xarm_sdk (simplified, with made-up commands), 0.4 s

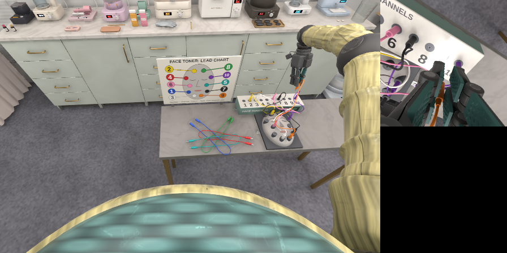R 907 -581 167, -32 -10 -94, 31 -95 -1, 11. Base. Camera 125 -1 808, 60 0 -80, 0 -100 0
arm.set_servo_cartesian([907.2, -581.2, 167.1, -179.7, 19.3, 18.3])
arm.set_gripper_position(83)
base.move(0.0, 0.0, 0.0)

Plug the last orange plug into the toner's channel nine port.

arm.set_servo_cartesian([907.0, -580.4, 159.4, -179.7, 19.3, 18.3])
arm.set_gripper_position(45)
